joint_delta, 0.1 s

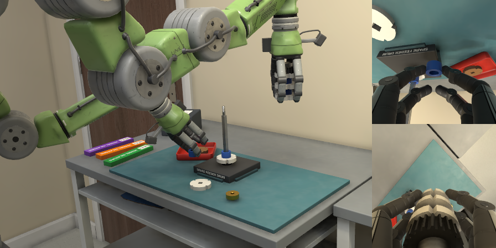R joints -2 24 71 17 121 147 -102, 611 -176 1116, -1 0 -100, -70 -71 0, 36, tips 19 -26 146, 18 26 146, -18 26 146, -18 -26 146. L joints -19 -24 43 92 19 -86 -57, 535 64 965, 61 -11 -79, 19 98 1, 21, tips 19 18 146, 18 -19 147, -18 -11 144, -18 11 144. Torso joints 805. Base. Camera -279 -789 1353, 65 71 -27, 72 -69 -7

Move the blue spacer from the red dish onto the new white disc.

R500501503497498503498485t499517494i503476492m503478492r503523492 L414453509540454482589485t500496499i500507498m500500500r500500500 T498 B500500500
